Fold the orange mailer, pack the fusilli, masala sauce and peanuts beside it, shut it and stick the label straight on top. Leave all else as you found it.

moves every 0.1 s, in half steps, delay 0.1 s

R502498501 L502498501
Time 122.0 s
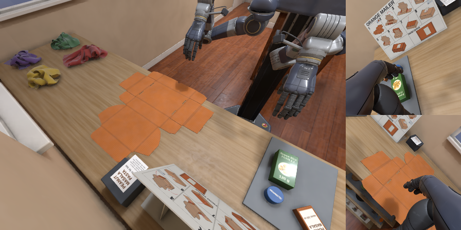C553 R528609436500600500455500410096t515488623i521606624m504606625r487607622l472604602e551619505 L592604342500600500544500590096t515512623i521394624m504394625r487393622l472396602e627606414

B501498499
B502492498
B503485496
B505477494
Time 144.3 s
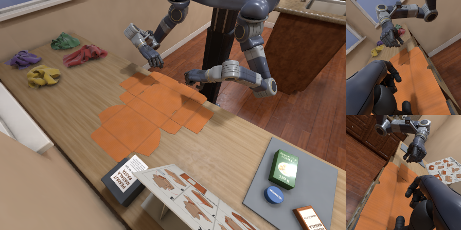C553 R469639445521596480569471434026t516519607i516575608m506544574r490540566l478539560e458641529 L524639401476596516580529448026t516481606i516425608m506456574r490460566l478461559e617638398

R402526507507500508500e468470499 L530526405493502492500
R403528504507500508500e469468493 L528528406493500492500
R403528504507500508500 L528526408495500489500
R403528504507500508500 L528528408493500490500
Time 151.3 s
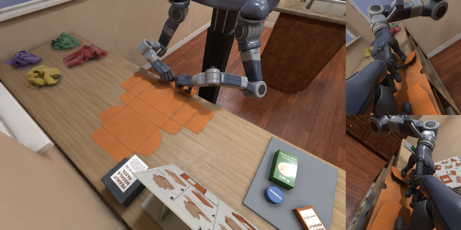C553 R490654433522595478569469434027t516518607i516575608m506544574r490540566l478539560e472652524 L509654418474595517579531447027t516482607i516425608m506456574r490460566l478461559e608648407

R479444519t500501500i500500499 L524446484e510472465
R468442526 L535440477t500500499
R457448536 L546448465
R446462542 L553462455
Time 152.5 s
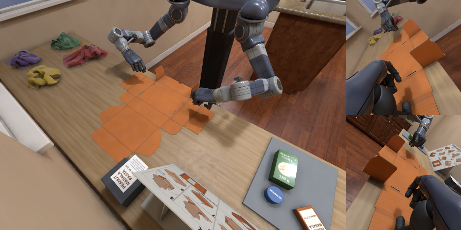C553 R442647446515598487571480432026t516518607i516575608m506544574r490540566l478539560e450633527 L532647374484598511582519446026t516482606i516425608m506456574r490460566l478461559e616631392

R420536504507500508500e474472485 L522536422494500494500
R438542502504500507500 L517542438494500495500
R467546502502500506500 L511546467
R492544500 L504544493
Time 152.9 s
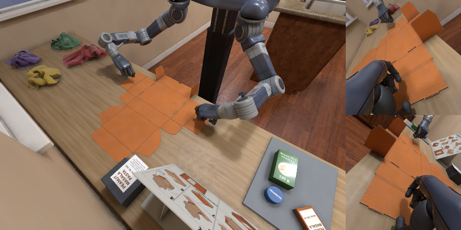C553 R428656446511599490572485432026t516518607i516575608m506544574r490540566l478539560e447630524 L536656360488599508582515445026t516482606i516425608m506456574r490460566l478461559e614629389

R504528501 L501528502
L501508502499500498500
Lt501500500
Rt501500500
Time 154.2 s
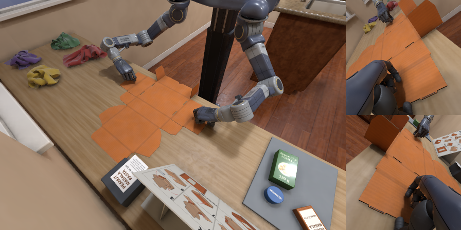C553 R431659444509599490572486431028t516517607i516575608m506544574r490540566l478539560e448632523 L534659362489599508583514446028t517484607i516425608m506456574r490460566l478461559e614630390

R506496498 L495496506t499497499
R506490498t500503499 L495492506
R508484498t500503498 L495486506t499496498
R510476497t500504498 L496476507
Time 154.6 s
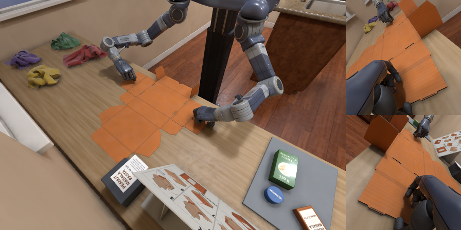C553 R431658444509599490572486431029t516516608i516575608m506544574r490540566l478539560e448631523 L533658362489599508583514446029t516484608i516425608m506456574r490460566l478461559e614630389

R511470495t500505497 L492468509t499495498
R514466492 L487464512
R521462487 L482462518t500494497
R528460481t500505497e486484490 L475462522
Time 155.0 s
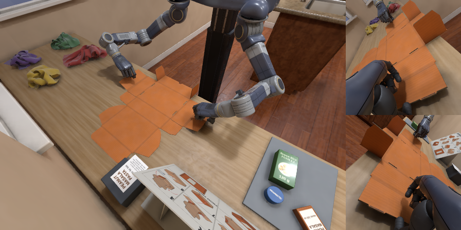C553 R432651443509599490571487431027t516517607i516575608m506544574r490540566l478539560e446629522 L532651363489599507583514446028t516483607i516425608m506456574r490460566l478461559e614627388

R533464477 L468462526
R536474474t500505498 L466472531
R537488472 L463488530
R530500476 L470500524t501498499e488498493
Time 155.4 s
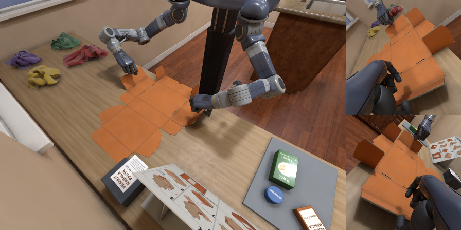C553 R438643438509599490572487431023t516522604i516575608m506544574r490540566l478539560e444627520 L527643368488599507583514446023t515478605i516425608m506456574r490460566l478461559e611625385

R519508486t501500500 L480508517t501500500
R500514500t502498501 L498514501t501502501
R481518514t502496502 L519518486t502503502
R466520527t501495503 L534522475t502504503
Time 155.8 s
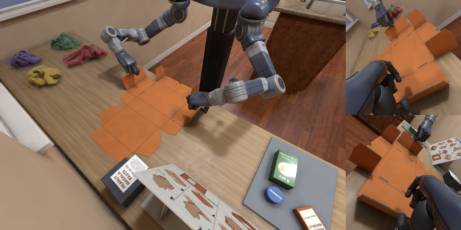C553 R438643438509599490572487432022t517522604i516575608m506544574r490540566l478539560e444627520 L527643367488599507583514446022t516478604i516425608m506456574r490460566l478461559e611625385

R462520533 L539522471t502504502
R464512511499502498500t501497502 L519512467500498500500
R467502474500510500500t499499501e485478479 L482500462500490500500t499501501
R465496442500516500500t499500500e480472460 L450496453500484500500t498500500
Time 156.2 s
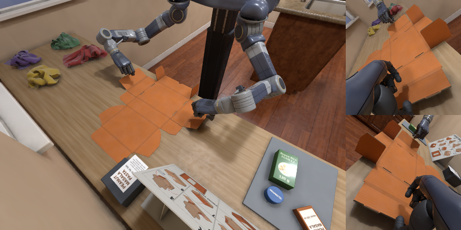C553 R430646439510599490569486429027t517518607i516575608m506544574r490540566l478539560e443626520 L529646360488599508584514448026t518482607i516425608m506456574r490460566l478461559e611624384

R462496424500518500500e479472446 L435498445500482500500
R469504413500518500500e485476438 L426504449498482501500
R485516410501514502500e493482435 L418516464498486501500
R500528418499508502500e500492439 L419528481498492501500
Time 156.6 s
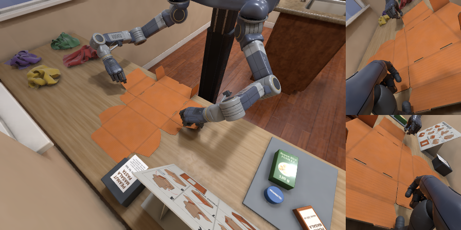C553 R423647423510599490561486422026t516518607i516575608m506544574r490540566l478539560e440621510 L515647350488599507590514458026t516481606i516425608m506456574r490460566l478461559e602620380

R512540429 L427540495498496501500
R516546449499502502500 L447546504
R511548476 L475548506
R506536494 L493534504
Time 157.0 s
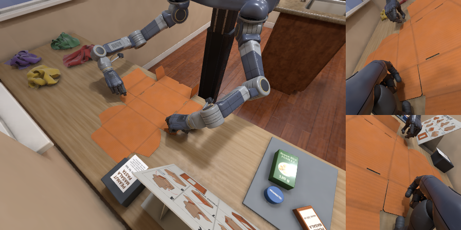C553 R425658409508599489559486420026t516518607i516575608m506544574r490540566l478539560e441622498 L501658348488599506591514460026t516481606i516425608m506456574r490460566l478461559e589621379

L501516504
hold
hold
hold
R507500496 L493500504t501501500
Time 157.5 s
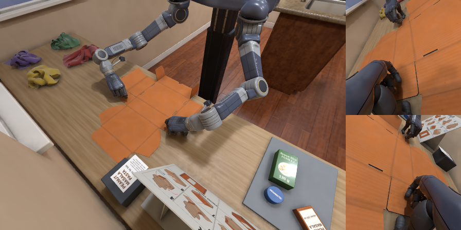C553 R425660409508599489559486420026t516518606i516575608m506544574r490540566l478539560e442623498 L501660349488599506591514460026t516481606i516425608m506456574r490460566l478461559e589622380

R512498492 L486498508e491492497
R514498492 L486498508t501501501
R511498495 L490498509t501500501
R509498495499500498500 Lt501499500
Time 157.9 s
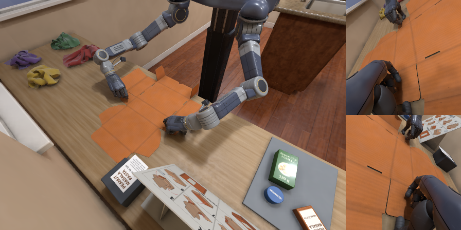C553 R427659407507599489559487420027t516517607i516575608m506544574r490540566l478539560e442623497 L498660349488599505591513460028t517483607i516425608m506456574r490460566l478461559e588621379

Lt501498499
R508496498t501503499 L495498506
R508494498 L496494507t501497499
R508486498t501504498 L496486507
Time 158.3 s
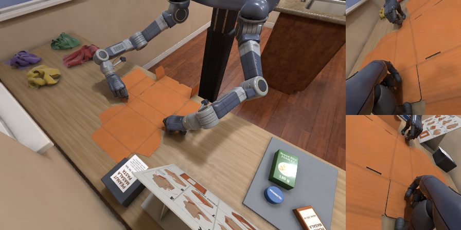C553 R427659407508599489559487420028t515516608i516575608m506544574r490540566l478539560e442623497 L498659350488599505591513460028t516484607i516425608m506456574r490460566l478461559e588621379

R510478497 L494478508t501496498
R511470495 L493470511
R514466492t502505498 L490466514t501495498
R519460488t502505497e494484494 L484462517
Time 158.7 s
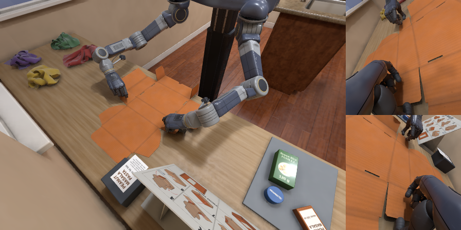C553 R427655407508599489559486420028t515517607i516575608m506544574r490540566l478539560e441621497 L498655350488599505591513460028t516484607i516425608m506456574r490460566l478461559e587619378

R524458484e493482492 L479460521t501495497
R532460480497500497500e497488489 L473460527503502503500t501494497
R538464474494500495500t502503498 L466462531504502507500
R541470471492500494500t503502499 L460468535505500511500t502497499
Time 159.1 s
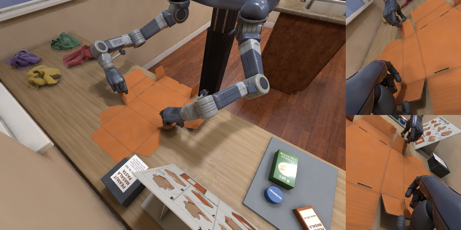C553 R431645404509599488558485420024t516521605i516575608m506544574r490540566l478539560e440618495 L494645353486599506590515460024t516480605i516425608m506456574r490460566l478461559e585616377

R543476468491500492500t502500500 L459476536505500511500t501499500
R545484468491500490500 L459486536505500511500t501501501e484506503
R546492467489500491500t502498502 L457494536506500513500e485510507
R550508466489500491500t501497502 L455510539506500513500t500502502
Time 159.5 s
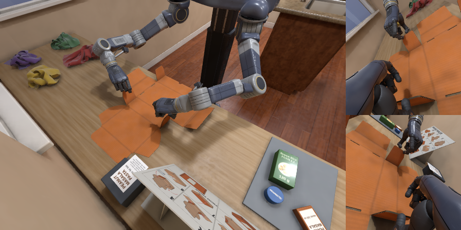C553 R439640397513597482558478421022t517522604i516575608m506544574r490540566l478539560e441619493 L486640359480597509589522461022t517477604i516425608m506456574r490460566l478461559e583616377

R550528466489500493500t502496502 L453528539506500513500t499503502
R545546468493500496500t500495502 L459542536t499503502
R536550474 L467548529t499503501
R526550484e515518493 L478550523
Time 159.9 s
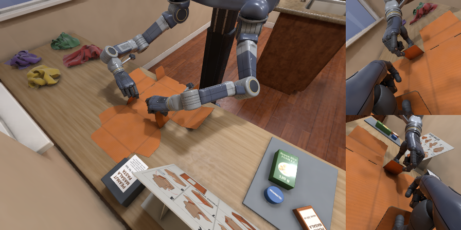C553 R450646388518595475557470423026t518518606i516575608m506544574r490540566l478539560e446626490 L475647368472595513587530461025t517481607i516425608m506456574r490460566l478461559e578623381

R518544490t499499500e509514495 L486546517t499502500
R513532494 L492532509
R507518496t499500500 L497518505
L501504502
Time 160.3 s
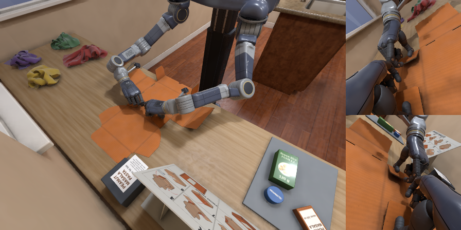C553 R453655386518595475556469423027t517517607i516575608m506544574r490540566l478539560e448629489 L472655371472595513587530461027t516483607i516425608m506456574r490460566l478461559e576626383

R501492504 L502492501t500499500
R494474508 L509474495
R487456512 L516456491e509478487
R479442519t500501500 L524444484e516472483
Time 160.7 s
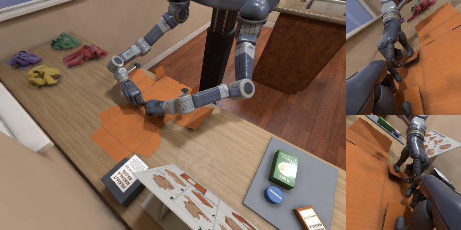C553 R452652387518595475556469423027t516518607i516575608m506544574r490540566l478539560e447627490 L473652370472595513587531461026t516482607i516425608m506456574r490460566l478461559e578624382

R474442525 L532442480
R482464518 L523462485
R494488508
hold
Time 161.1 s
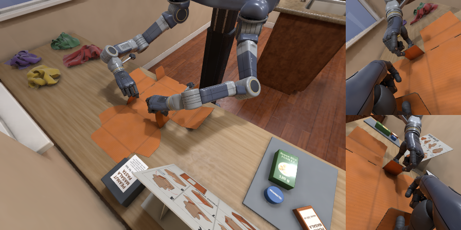C553 R448642390518595475556469423026t516519607i516575608m506544574r490540566l478539560e444624491 L478643366472595512587531462026t516482607i516425608m506456574r490460566l478461559e580621380

hold
R502498501
R499496504 L506496500t501496500i500504500
R481484518 L524484484t501495500i500505500
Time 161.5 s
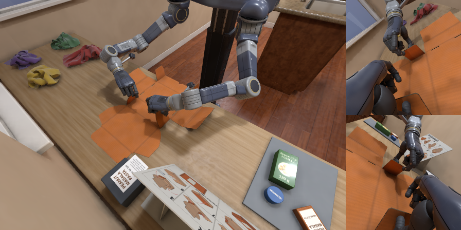C553 R448642391518595475556469423026t516519607i516575608m506544574r490540566l478539560e444624491 L477643366472595513587531461026t516482607i516425608m506456574r490460566l478461559e580621380

R467472535502500499500 L546472473498500501500i501505500
R501472537508496506500e483478513 L564472497494502500500i501505500
R549480531517492514500 L572478530491506497500i500505500
R582494521522490518500 L572488558488508495500t500499500e564516510
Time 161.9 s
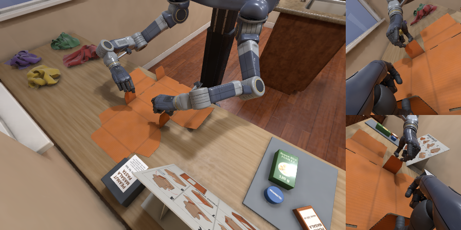C553 R446638397515597480559474423026t516519607i516575608m506544574r490540566l478539560e441620495 L488638364472596510587529460018t517477607i517431608m506456574r490460566l478461559e590622379

R594508513520488517500 L570496571486508496500t500497500i500502500e563518514
R595526509517488514500 L565498576484508496500t501496500e558520520
R589542511514490510500 L563498577486508494500t501497499i501504499m500500499e553518522
R581554511509490508500 L563498577486508494500t501498500i500500501m499500500e548516521
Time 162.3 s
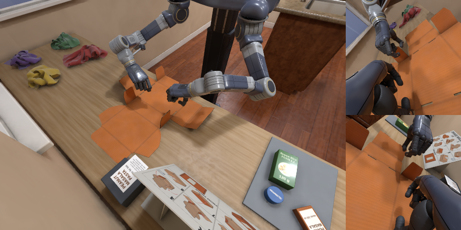C553 R463640400505600493566491426026t516519607i516575608m506544574r490540566l478539560e442619492 L501637377475597501585523453014t517474607i517434608m506456574r490460566l478461559e601625382

R576560510506492505500 L564498579486508494500t500497499i500503499m500500499e546516521
R564560510504494505500 L564498579486510494500t500499500i500498500m500500501e543514525
R549556508503494503500 L565498576486510494500e541510525
R526548504 L562498573486508496500t500501500e537508524
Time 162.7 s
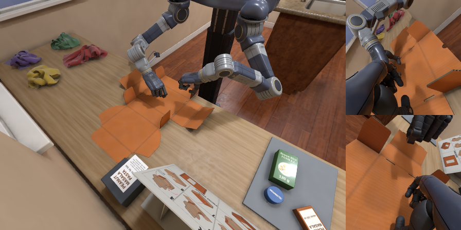C553 R480654402500600499571499430026t516519607i516575608m506544574r490540566l478539560e446626491 L517636395479597490582513444010t518471606i518435607m506457574r490460566l478461559e614629389

R509540501 L556498567488506495500e533506519
R501522502 L543498552490506495500t500501500
L528500537
L514500519498502499500
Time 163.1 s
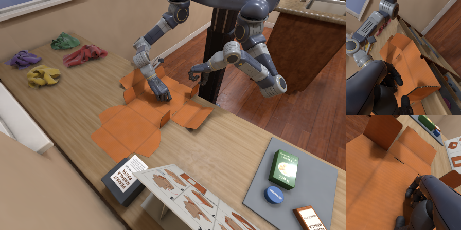C553 R483660402500600499572499430025t516519606i516575607m506544574r490540566l478539560e447629491 L529636408481596482580505440012t518472606i518434607m506456575r490460566l478461559e620631393

hold
Ri500501501
Rt501499501
hold
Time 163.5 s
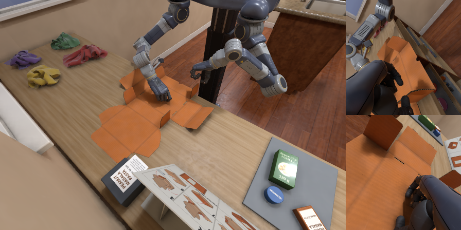C553 R483660402500600499572499431025t516519606i516575607m506544574r490540566l478539560e447629491 L530636409481596482580504440012t518472606i518434607m506456575r490460566l478461559e620631393

hold
L502518501t500495500i500505500
Ri499501502 L502538501
L502540499i500505500
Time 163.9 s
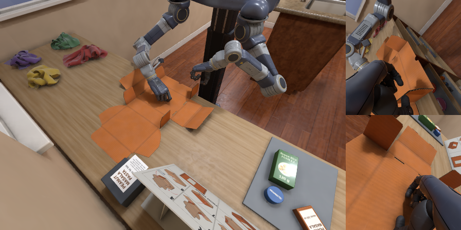C553 R483660402500600499572499431025t516519606i516575607m506544574r490540566l478539560e447629491 L530640409481596482580504440007t518469606i518437608m506457575r490460566l478461559e621634397

Rt500498501 L502532499i501505500
L501518502t500499500i501505500
Ri499502502 Lt500498500i501505500
Lt500497500i500505500
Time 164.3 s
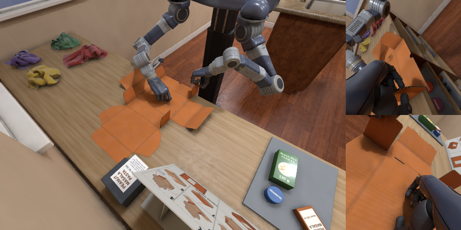C553 R483660402500600499572499431026t516519606i516574607m506544574r490540566l478539560e447629491 L530644409481596482580505440002t518466606i519443608m506457574r490460566l478461559e623637401

Lt500497500i500505500
L500500500t500497500i500505500
Ri499503502 L500500500t500497500
Rt501498501 Lt500501500i500501500
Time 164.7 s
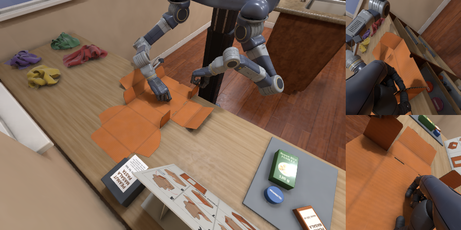C553 R483660402500600499572499431026t516519606i516574607m506544574r490540566l478539560e447629491 L530644409481596482580504440000t518464606i519447608m506457575r490460566l478461559e623637401

Lt501493496i502508495m500500498r500500499l501500499
Lt502484489i504515488m500500497r500500497l501500497
Lt503478484i504520483m500500497
Ri499504502 Lt503479485m500500497r500500497l501500497
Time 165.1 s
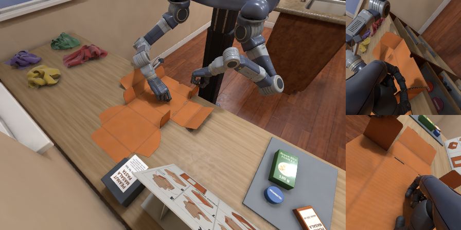C553 R483660402500600499572499431026t516519606i516575607m506544574r490540566l478539560e447629491 L530644409481596482580505440000t518462605i520448608m506457572r490460564l479461557e623637401

Lt504478485i505521483m500500497r500500497l501499498
Lm500500497l501499498
Li505521483m500500497r500500497l500500498
L499496498m500500497l500500498
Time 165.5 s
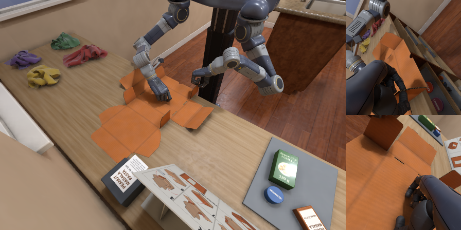C553 R483660402500600499572499431025t516519606i516575607m506544574r490540566l478539560e447629491 L530644409481596482579505439000t517462606i519448608m506456568r490460560l479460554e623637401

L496492495m500500497r500499497l500500498
L493488490
L489486485m500500497l500499499
L481484479
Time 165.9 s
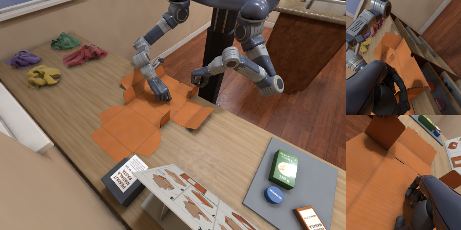C553 R483660402500600499572499431025t516519606i516575607m506544574r490540566l478539560e447629491 L528643407481597482579505439000t517462606i519449608m506456565r491459558l479460552e621635398

Rt501497501 L475482472m500499498r499499499l500499499
Ri499503503 L469484468
R500512506 L466488464e476474468
Rt501499500i500501501 L463494461r500499499l500499499
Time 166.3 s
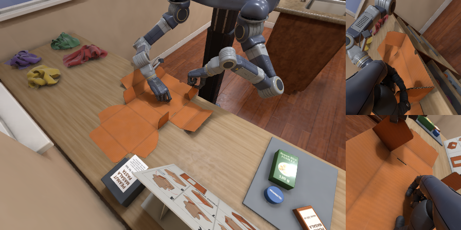C553 R482660402501600499572499430027t516518607i516577608m506544574r490540566l478539560e447628491 L522640401481597482579504439000t518462606i519449608m506455563r490459557l478459551e615631391

Rt500503499i500497499m500500499r500500499l500500499 L460504458
Rt500506498i501493498m500500497r500500497l501500497 L462516457
Rt501510498i502489497 L464524459
Rm500500497r500500497l501501497 L468534464
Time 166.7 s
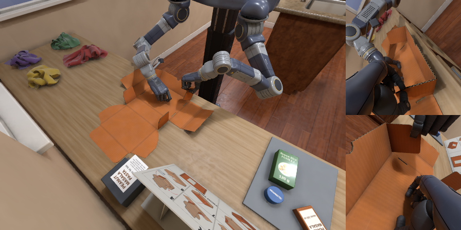C553 R482660402500600499572499430023t515520605i517573606m506544572r490540564l479539558e447629491 L515640393481596482579505439000t517462606i519449608m506455563r490458556l478458551e611629388

Rt501505500i500497500m500500497r500500497l501500498 L474538468
Rt501494502i499507503m500500503r500500502l500500502 L482538476
Rt500492503r500501503l500500502 L490534486
Rt501492503i499508502l500500502 L496524495
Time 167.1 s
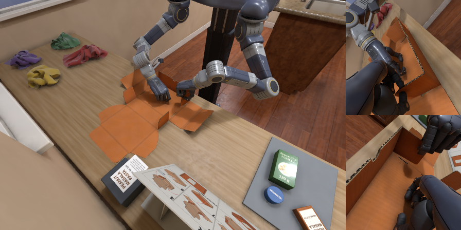C553 R482660402500600499572500431021t516522605i517571606m506544573r490540564l479539558e447628491 L509646386480596482580505440000t516462605i519449608m506455563r490458556l478458551e607630387

Rt501493502i499506502r500500502l500500502
Rt501493501
hold
Rt501493501i499503501 L505508509t505483490i504516488r500499500
Ri499503502 L510498514t501494497i501506496
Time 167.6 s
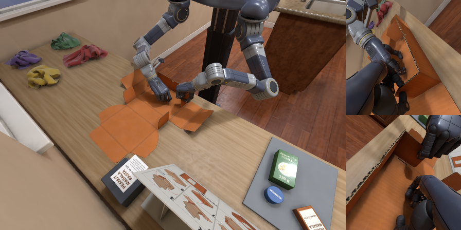C553 R483660402500600499572500431025t516520606i517575607m506544574r491540566l479539560e447628491 L509647385480596482580505440000t516462606i519449608m506455563r490458556l478458551e607630387

Rt502493501i499503502 L517488522t500501500i500499500r500501500e512494498
L523480533t500503500i500498500r500501500
L526476538t501504500i500497500
Rt503493500 L528478537t500505501i499496500
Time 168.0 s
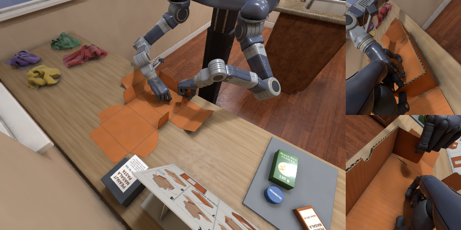C553 R483660402500600499572499431026t516519607i516575608m506544574r491540566l479539560e447628491 L513643390481596482580505440000t515464605i519447608m506455563r490458556l478458551e610629387

L526478536t500511502i498487500m500501505r500500503l500502504
L513454521t501507502m500502507r500501503l500501503
L498434499t501503500m500502507r500501507l501502505
L472452464m500500506e469452461
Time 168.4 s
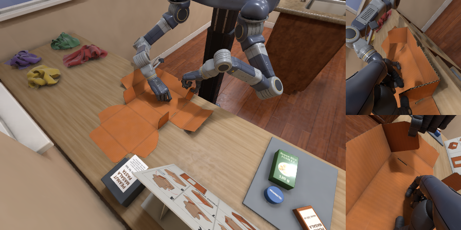C553 R483660402500600499572499431027t517518607i516576608m506544574r491540566l479539560e447628491 L517635395480596481580504440012t516473607i517435608m506457568r490459559l478459554e610625385

L449482434t501499499m500499504l500500502e458462467
L438500419m500499503r500500502l500500502e450472473
L437510417r500500502e447478478
L439514416r500500502l500500502e447480483
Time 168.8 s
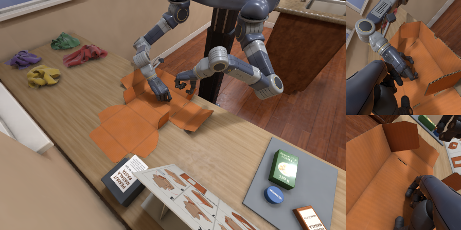C553 R483660402500600499572499431028t517517607i516576608m506544574r491540566l479539560e447628491 L506631381481597482580504440012t517472606i517434608m506457574r490459564l478460557e600618378

Rt502496499 L439514416l500500502e443476484
L439512416e439472485
Ri499502501 L441512422e436472488
L452510437
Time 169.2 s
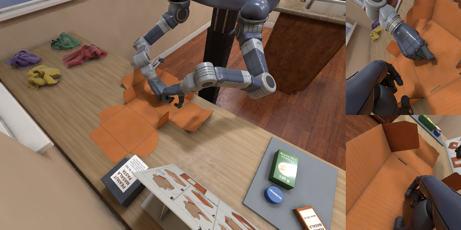C553 R483660402500600499572499431028t517517607i516576608m506544574r491540566l479539560e447628491 L493634362481597483579505439012t517472606i517434608m506457574r490459566l478461559e586612375

Rt502497499 L465508454
L482504476
Rt503497499
Ri499501501
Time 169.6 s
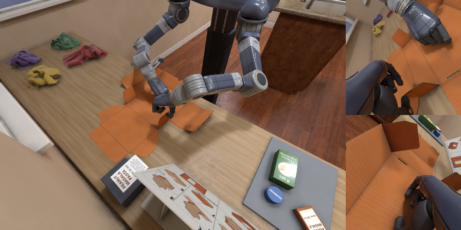C553 R483660402500600499572499431028t517518606i516576607m506544574r491540566l479539560e447628491 L486636354481597482579504439012t517472606i517434608m506457574r490459566l478460559e580610375

hold
Rt503497499
hold
Rt503498499 L500502500
Ri500500502
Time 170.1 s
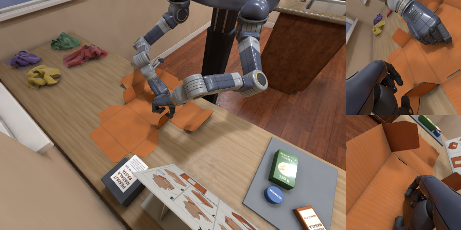C553 R483660402500600499572499431027t518518606i516576607m506544574r491540566l479539560e447628491 L486636354481596482580504440012t517472606i517434608m506457574r490459566l478460559e581610375

hold
L499500502
R499512504502500501500
Ri499499502
